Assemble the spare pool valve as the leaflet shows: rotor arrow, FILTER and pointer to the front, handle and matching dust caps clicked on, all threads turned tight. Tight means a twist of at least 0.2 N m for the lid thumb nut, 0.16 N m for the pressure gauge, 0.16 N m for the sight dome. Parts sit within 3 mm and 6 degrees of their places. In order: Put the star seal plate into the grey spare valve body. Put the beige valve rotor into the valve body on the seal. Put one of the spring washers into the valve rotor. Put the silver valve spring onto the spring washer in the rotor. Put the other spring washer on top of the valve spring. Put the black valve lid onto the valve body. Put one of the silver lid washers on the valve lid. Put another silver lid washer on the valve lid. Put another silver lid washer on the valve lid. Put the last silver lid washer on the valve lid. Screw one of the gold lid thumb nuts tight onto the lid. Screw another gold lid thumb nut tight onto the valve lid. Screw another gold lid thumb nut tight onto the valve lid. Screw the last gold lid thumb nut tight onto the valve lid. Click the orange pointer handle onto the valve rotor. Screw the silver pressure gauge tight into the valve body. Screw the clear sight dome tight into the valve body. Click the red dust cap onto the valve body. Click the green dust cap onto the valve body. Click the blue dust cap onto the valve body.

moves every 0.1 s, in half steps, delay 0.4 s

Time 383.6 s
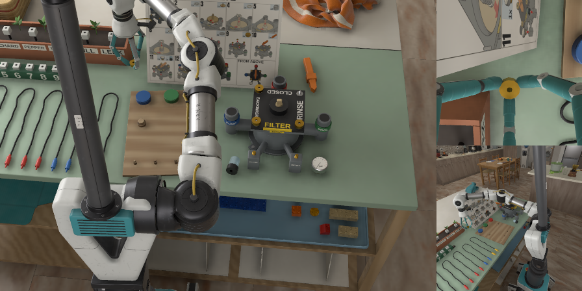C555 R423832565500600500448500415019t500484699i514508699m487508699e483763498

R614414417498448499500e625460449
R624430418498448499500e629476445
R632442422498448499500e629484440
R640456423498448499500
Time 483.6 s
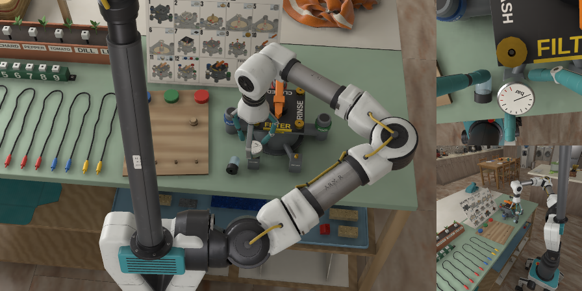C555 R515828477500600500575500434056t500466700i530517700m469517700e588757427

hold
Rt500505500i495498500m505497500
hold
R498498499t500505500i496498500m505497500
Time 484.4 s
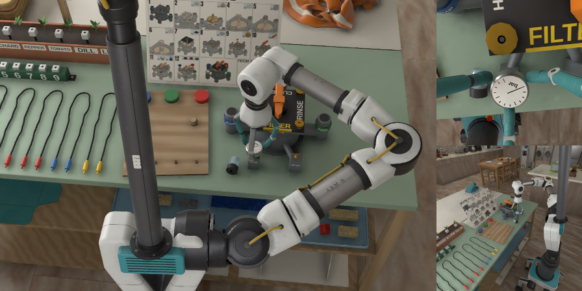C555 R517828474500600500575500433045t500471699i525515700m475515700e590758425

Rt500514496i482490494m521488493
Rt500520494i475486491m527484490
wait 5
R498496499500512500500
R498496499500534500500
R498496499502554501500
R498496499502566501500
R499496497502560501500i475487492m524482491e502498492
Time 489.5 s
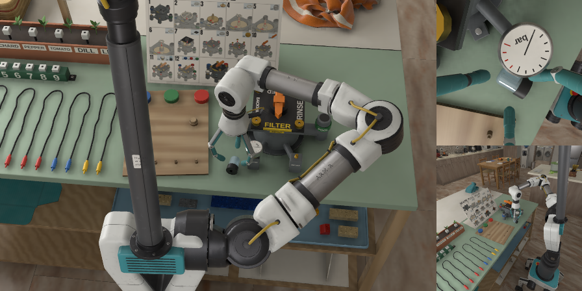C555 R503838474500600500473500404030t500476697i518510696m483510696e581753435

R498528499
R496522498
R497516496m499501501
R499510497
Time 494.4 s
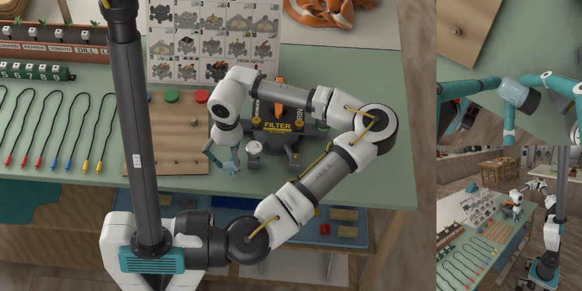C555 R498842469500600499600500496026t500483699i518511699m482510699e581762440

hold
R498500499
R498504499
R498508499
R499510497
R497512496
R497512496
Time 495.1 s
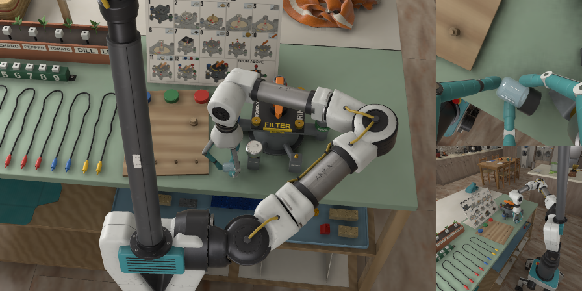C555 R498843469500600499600500495026t500483699i518511699m482510699e581762440

R498512499
R498510499
R498508499
R498498499
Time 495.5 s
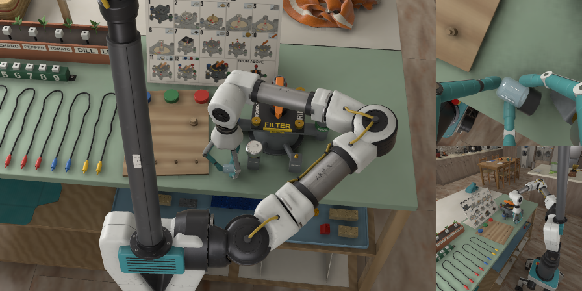C555 R498845469500600499600500495026t500483699i518511699m482510699e581763441

hold
R499496497
hold
hold
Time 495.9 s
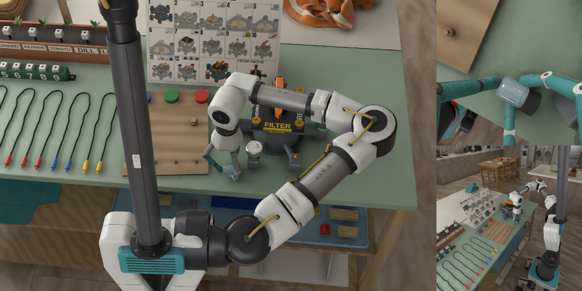C555 R498847469500600500600500495025t500483698i518511699m483510699e581764441

hold
Rt500508498i484493495m517493494
R498496499t500503499i493497498m507497498
R498494499t500499500i501500500m499500500
Rt500499500i501501500m499501500
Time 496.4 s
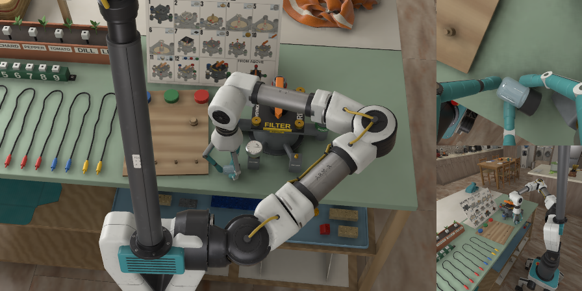C555 R498847469500600499600500495026t500483699i518511699m483510699e581764441

R496492498t500499500i501501500m499501500
R496488498t500498500i501501500m499501500
R496470498t500495500i503502500m497502500
R496454498501500498500t500489500i508504500m492504500
R487450498501506494500
R479458498500516487500t500494501i504501500
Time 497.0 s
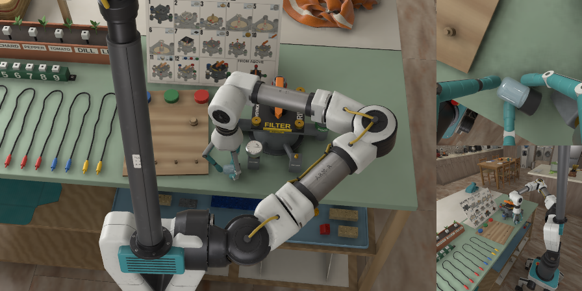C555 R498846469500600499600500495031t500481699i520513700m480512699e581764441

R471474499502532474500m499501500
R471484499505546462500e405440572
R470492499508556453500t500499500e380436582
R470494499512562448500e361436579
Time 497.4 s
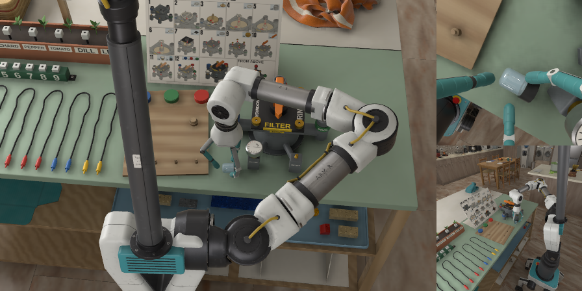C555 R497839469502600500600498492049t500470699i527516700m473515699e579760442

R470498499517562446500e351444574
R471500499524562445500
R471500499529560445500
R471502499533558445500
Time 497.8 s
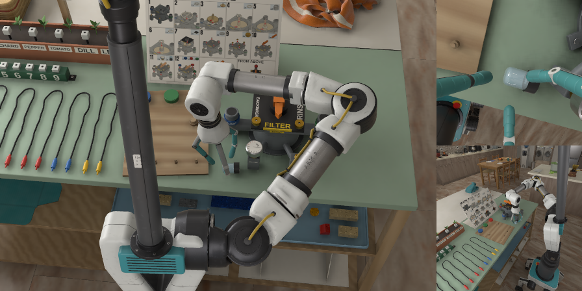C555 R494837469522598499593479469050t500469700i527516700m473516700e560750455

R473502500535554446500e343478535
R474504498535546450500e343470517
R477506498531536459500e366474506
R479506498525524472500e399488502
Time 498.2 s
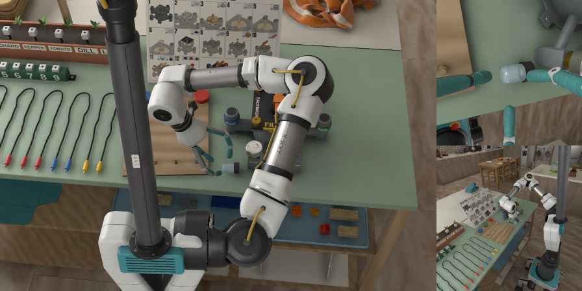C555 R491836469554584498561459433050t500468700i527516700m473516700e534743465

R486504497515514483500
hold
R498500499
hold
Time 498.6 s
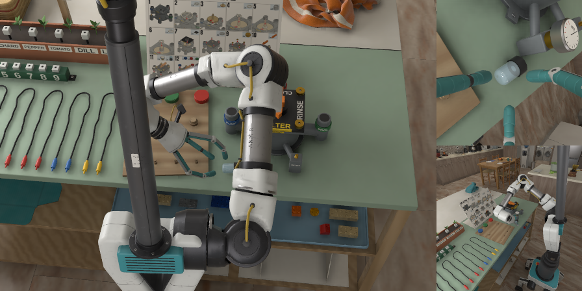C555 R489836469572569497535460415050t500468700i527516700m473516700e511738467

hold
hold
R500500500t500503499i496498499m503498499
R503500504t500510498i488493497m512493497
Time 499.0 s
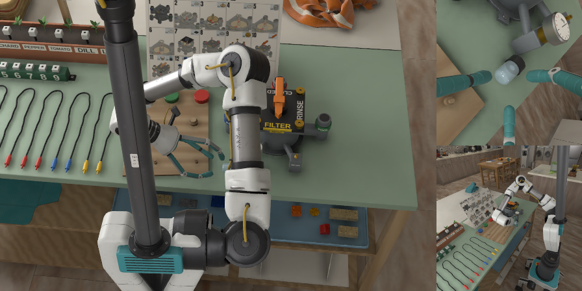C555 R488837469575566497529462412050t500468700i527516700m473516700e507739467

R506500505t500503499i496498499m504498499
R508502506t500498501i503502501m497501501
R509504504
R509506500
R510506498
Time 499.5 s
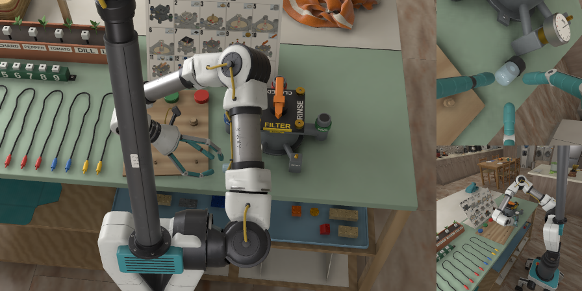C555 R489837470575566497529462412036t500474698i520512698m480512698e508739467

R508508497
R508508497
R508508497
R510506498
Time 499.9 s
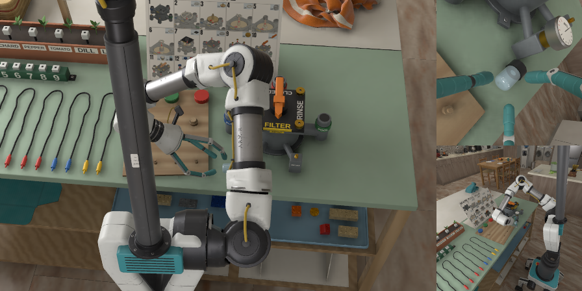C555 R491838470575566497529462412046t500471700i525515699m474514699e509739468

R510506498
R510508498
R510508498
R510508498
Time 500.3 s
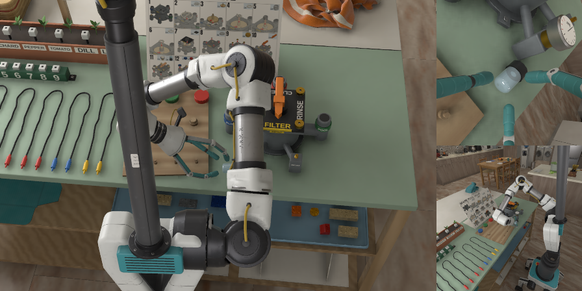C555 R492840470575566497529462412046t500471700i525515699m474514699e510740468

R510508498
R508508497
R508508497
R508508497
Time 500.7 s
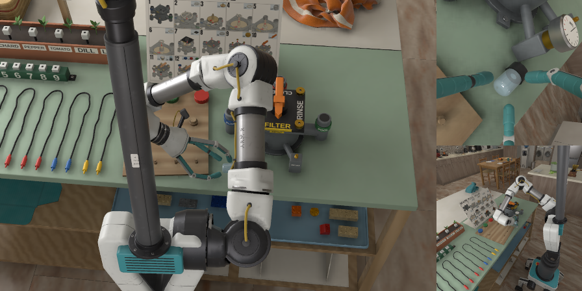C555 R494841470575566497529462412046t500471700i525515699m474514699e512741468

R510508498
R510508498
R510506498
R508506497
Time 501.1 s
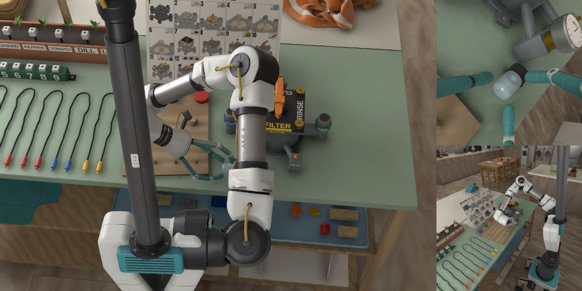C555 R496843470575566497529462412046t500471700i525515699m474514699e513742469

R508506497
hold
hold
R496498498
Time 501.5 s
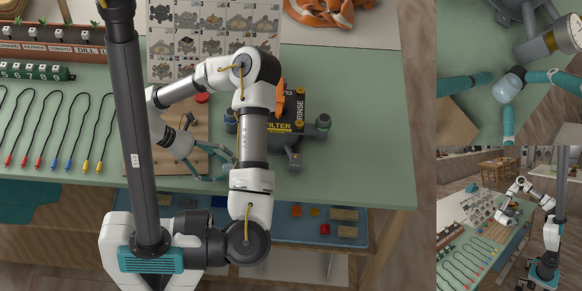C555 R498845470575566497530462412046t500471700i525515699m474514699e514742469

hold
hold
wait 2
Rt500498500
Rt500504500i496498500m504498500
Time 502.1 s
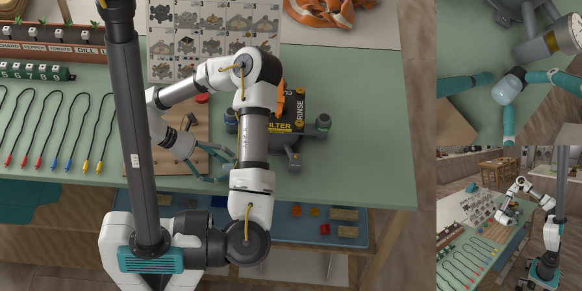C555 R498845470575566497529462412045t500471699i525515699m475514699e514743469

hold
Rt500505500i496497500m504498500
Rt500505500i496497500m504498500
Rt500505500i500499500m504498500
Rt500505500m504498500
Rt500501500i498499500m500499500
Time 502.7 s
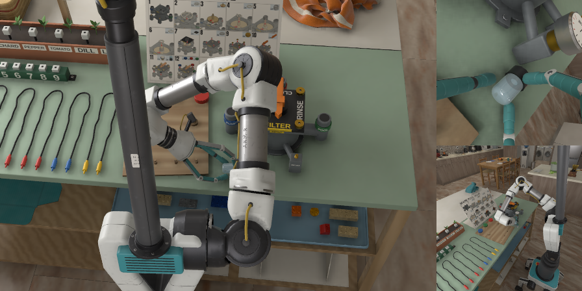C555 R498845470575566497529462412037t500475699i522513700m478512699e514743469

Rt500505498i490495497m506495498
Rt500509497i485492496m512492496
hold
R499492497i487493496m512492496
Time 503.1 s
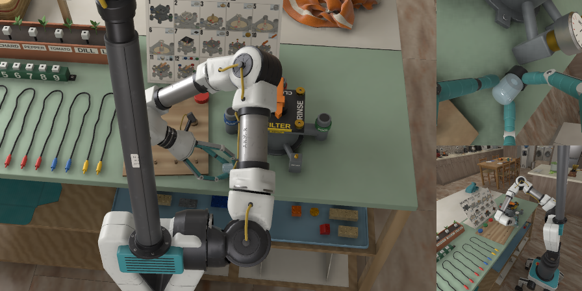C555 R498845470575566497529462412033t500479700i522512700m481512700e514743469

R498482499t500510497i486492495m513491495
R499472497t500511497i485492495m514490495
R498464499i489494496m514489494
R499466497t500508498i497499500m510490496
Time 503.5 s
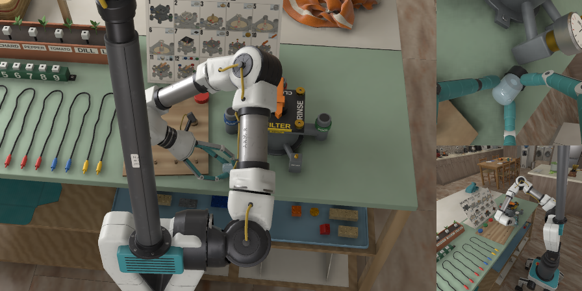C555 R498845470575566497529462412029t500480699i519511699m482511699e514742469

R498474499
Rm510489496
Ri496498499m509489496
hold
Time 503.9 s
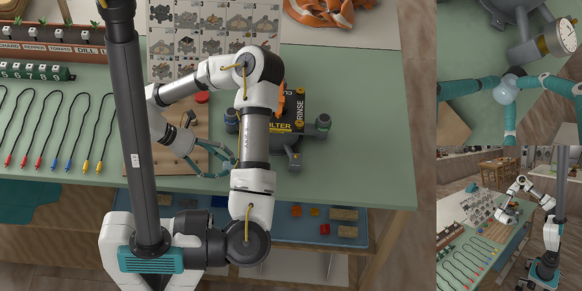C555 R498840470575566497530462412025t500480699i515509698m483512699e516740467

hold
R494484484500500504500
R493466468498500513500m509488496
R510444447494498530500
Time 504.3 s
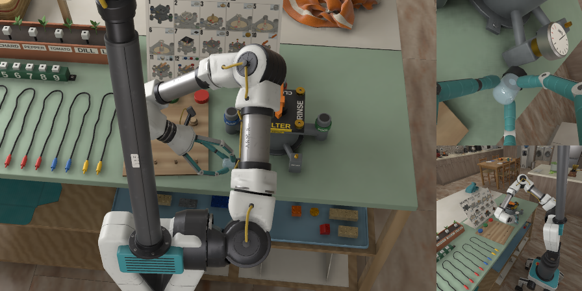C555 R498838470575566497530462412026t500480699i515509698m482511699e516739467

R535430437492496547500t500510497m510487495e673454424
R566430441489494559500t500512496i494497498m512487494e723464388
R585434453490494562500t500513496i493496498m514486494e746496364
R597442465490494562500i492495497m515485493e751540344
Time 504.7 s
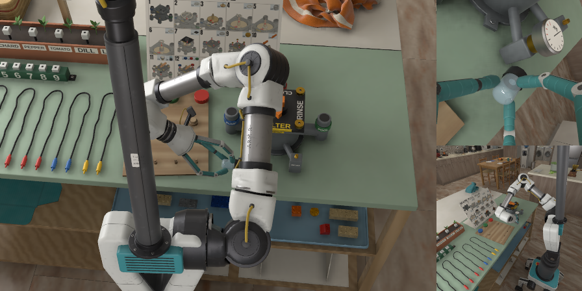C555 R497835466571570497532463413026t500480699i515509698m482510699e521736464

R602450478491494560500i493495498e735582336
R605458486493492561500t499512496i494495498e709614326
R609464495493492561500
R619470507494492564500
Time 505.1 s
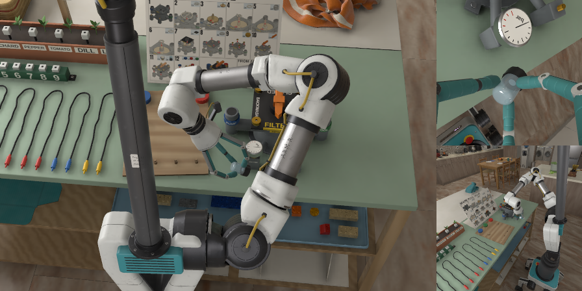C555 R508825458543590494547472416025t500480699i514509698m482510699e560733444

R632474517494490568500t499513496i495497498
R635484530496490572500
R630494543498490572500
R607506554499492566500
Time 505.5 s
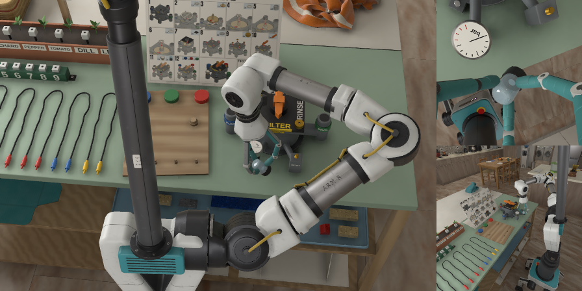C555 R526819457504599491559490420025t500480699i514508698m482510699e592753415

R579516561500492555500t499511497i498498499m513486494
R547522554500494540500t499513496i496497499m515485493
R522524542502496523500t499513496
R507516526t499509497i500499500m511488495
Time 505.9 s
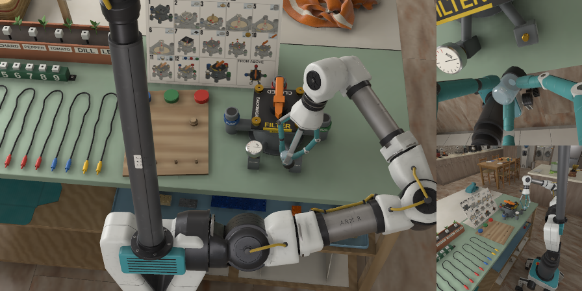C555 R544818464464592488562514423025t500480699i514508698m482510699e602776395

R499508511501500503500t499508498m510489496
Rt499510497
Rt499511497
hold
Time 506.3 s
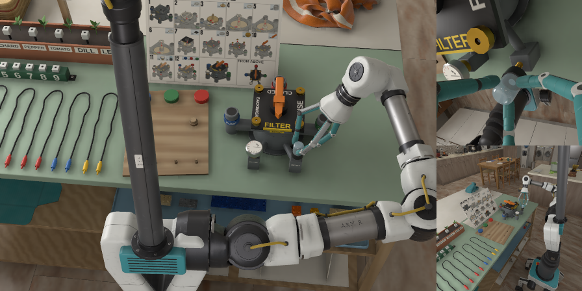C555 R548822471451586487561523424026t500480699i515508698m482510699e602778395

hold
hold
R496498500
R496500500
R496504500
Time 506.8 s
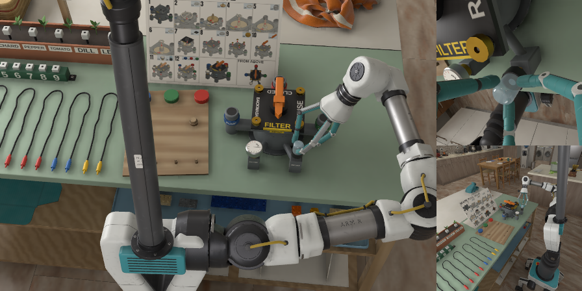C555 R548822472451586487561523424026t500480699i516509698m482510699e602778395

R496508498
R498508499
R498508499502500501500
R498508499
R496508498
R496508498
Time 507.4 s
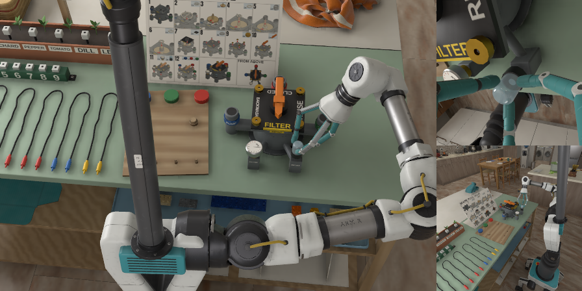C555 R548823472451586487561523424026t500480699i516509698m482510699e602778395

R496508498
Rt499510497i498498500m512487495
Rt499511497i497497500m514486494
R498496499t499513496i495496499m515484493
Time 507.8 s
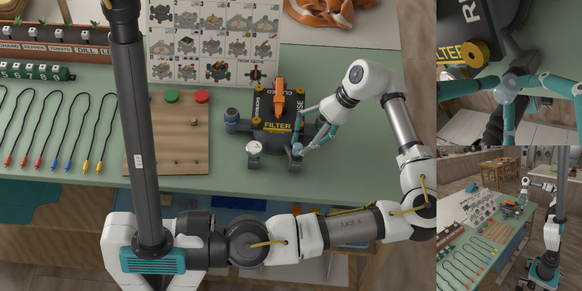C555 R548825472450586487561524424026t500481698i516509698m482511699e603779395

Rt499513496
Rt499512497i496497499m513485494
R496498498t499512497
hold
hold
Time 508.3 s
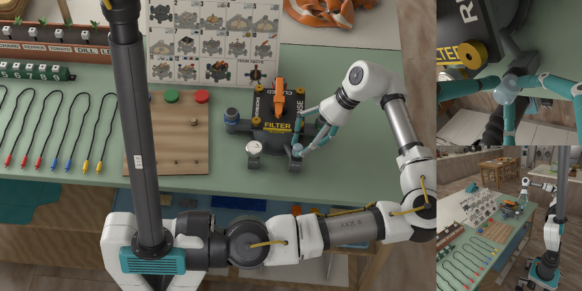C555 R548825472450586487561524424025t500481698i515509699m482510699e603779395

Rt500506498i498499499m507492497
R498496499t500499500i500499500m500500501
Ri501500500m499500500
R498494499t500498500i502501500m499500500
R498492499t500498500i502501500m499500499
R501488498501500498500t500497500i503501500m498501500
R504474500503496493500t500495500i506504500m495502500
R506460501508492484500t500495500i506503500m495502500
R496456498517482470500i505503501m497501501
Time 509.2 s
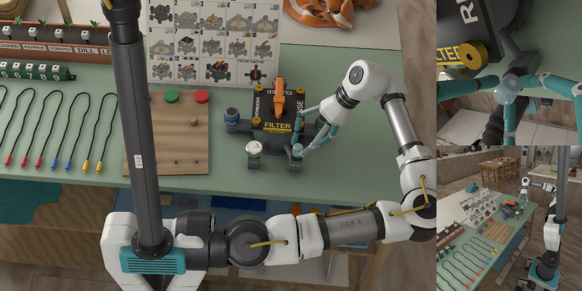C555 R548825472450586487561524424030t500478699i517510699m480512699e603779395

R483466494521474457500t500498501
R469478490525468448500m501500500
R463486489524466442500
R470504492519470451500
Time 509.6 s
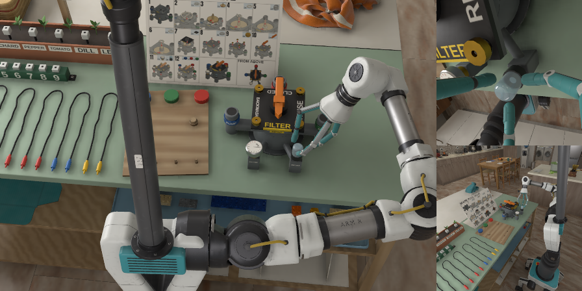C555 R549821472455589488564523426042t500473699i523513699m475514699e602777396

R478520494514476462500
R488532497508484475500
R495532496505490485500
R497520496
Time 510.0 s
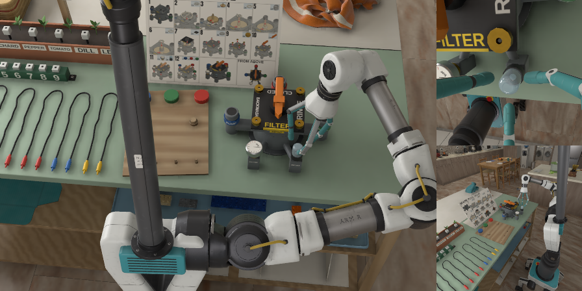C555 R546819472487599497582509443043t500472700i524514700m476514699e601771401

R497508496502498496500
hold
hold
R498498499
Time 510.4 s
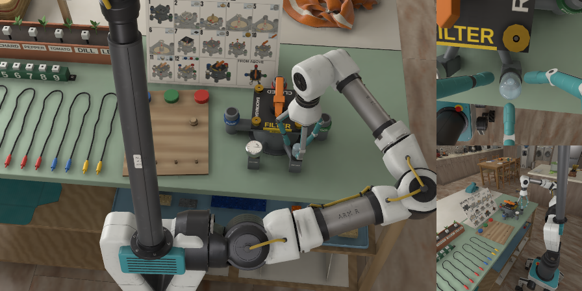C555 R546824471499600500586501450043t500472700i524514700m476514699e600770403

hold
Rt500501500i499499500m501499500
Rt500511497i487492496m513492496
R496500498t500503500i498499500m502499500
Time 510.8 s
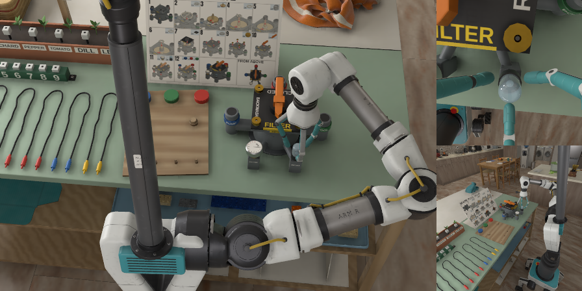C555 R546825471500600500587500450043t500472700i524514700m476514699e600770403

Rt500508498i491495498m509495498
R497500488t500497501i504503502m496502502
R498498468i503502501
R505496467i504503501
R517496488
R526496519i501500500e497496496
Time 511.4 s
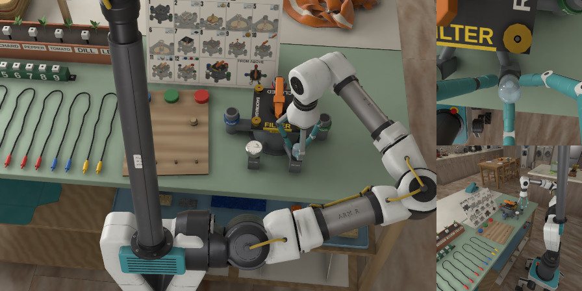C555 R546825471500600500587500450028t500480698i518510699m483510698e600770403

R530498543i500499500
R516498545t500504500
R486498533t500506500
R454498513t500503500
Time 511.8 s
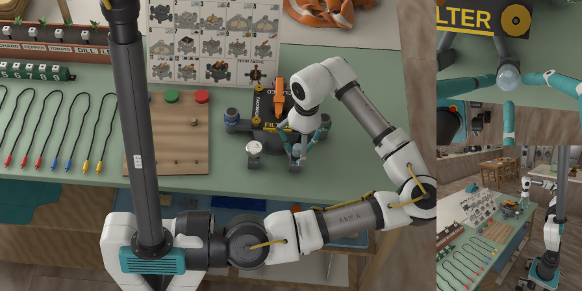C555 R548825469499600500587501450039t500472700i521513700m479512700e601772400

R435496502t500500499
R444496488t500499500m500494499
R470496470m502491499
R503498453m504493499
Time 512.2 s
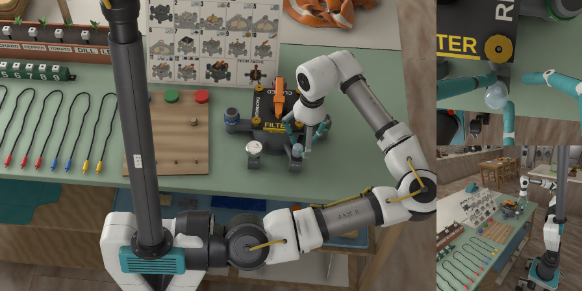C555 R549825474499600500587500450037t500476700i521512700m479515700e600769404

R526498442m501498500
R534498457i496504500m499500500
R538498490i490507499
R536498526i489502498
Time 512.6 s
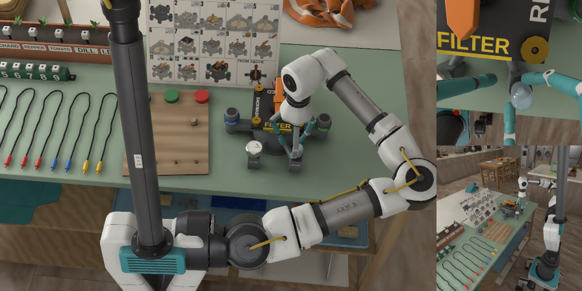C555 R542825472500600500587500450037t500476700i523511700m479513699e599768405

R533498552i498500500
R517500553t500504499i501499500
R486500533t500506498e488472530
R453498515t500503499e487468531
